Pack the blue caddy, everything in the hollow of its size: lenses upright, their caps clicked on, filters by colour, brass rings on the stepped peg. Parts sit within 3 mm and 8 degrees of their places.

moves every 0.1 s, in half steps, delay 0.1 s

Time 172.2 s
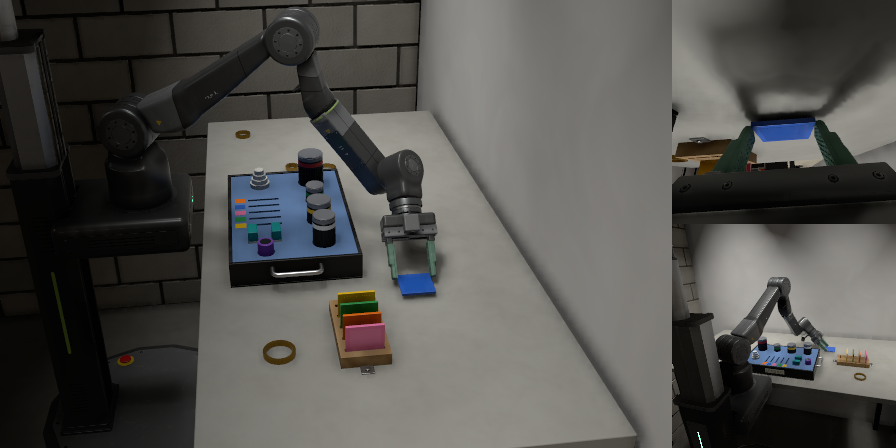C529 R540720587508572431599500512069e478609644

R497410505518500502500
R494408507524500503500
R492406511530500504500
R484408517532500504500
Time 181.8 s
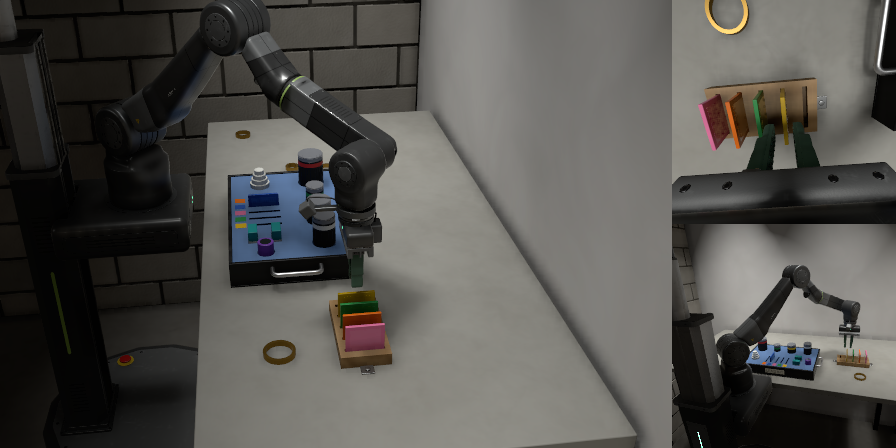C529 R509700552500600500488500599020e454595611

R500538502
R498538502
R497534504
R497526504
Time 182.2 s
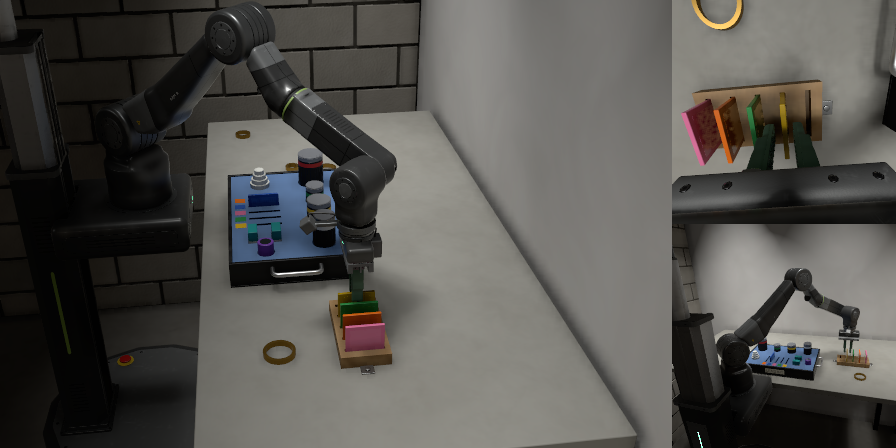C529 R509708552500600500488500599020e456598609

R498514502
hold
hold
R498496502498500500480
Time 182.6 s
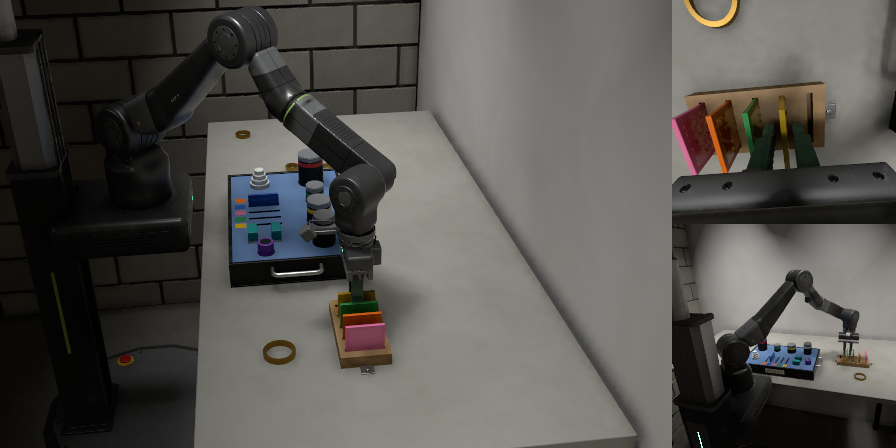C529 R509711552500600500488500599020e457600608

hold
R500498502
hold
hold
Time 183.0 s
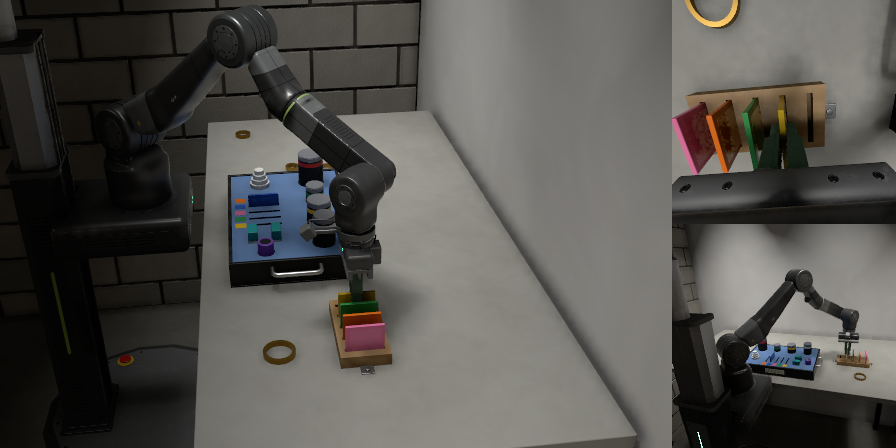C529 R509711552500600499488500599005e457600609

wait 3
R498482502
R497464504
R494440507
R491426514
